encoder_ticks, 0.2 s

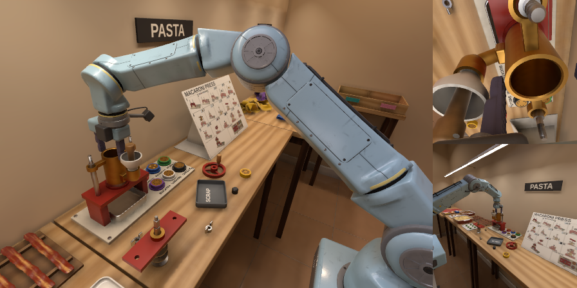R joints 12 52 34 64 -52 86 -94, 701 42 201, 0 0 -100, 100 -2 0, 65. Torso joints 584. Base. Camera 266 385 528, 38 -79 -48, -88 -46 7
2182,2637,2430,2773,1453,3022,980,65,584,0,0,2048

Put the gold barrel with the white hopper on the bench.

2181,2643,2429,2771,1454,3016,983,65,584,0,0,2048
